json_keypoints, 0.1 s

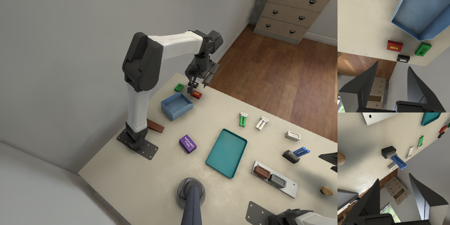R 310 -368 119, 61 45 -65, -7 85 52, 75. L 442 188 118, 41 -1 -91, 6 100 1, 75. Camera -98 37 635, 49 29 -82, 51 -86 0
{"right": {"points": [236.4, -421.6, 197.5, 313.4, -408.6, 94.7, 306.7, -327.6, 143.8]}, "left": {"points": [392.5, 189.3, 227.1, 444.2, 235.5, 118.3, 438.9, 140.7, 116.9]}}

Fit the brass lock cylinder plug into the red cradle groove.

{"done": true}
